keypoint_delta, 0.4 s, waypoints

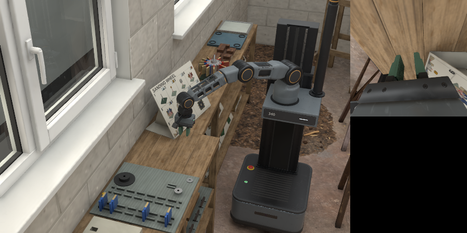R 50 1347 2011, -1 100 -1, -94 -1 33, 27. Base. Camera 1437, 0 53 85, 100 0 0

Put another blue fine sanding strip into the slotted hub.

R500500499500501500500501500 B586500501
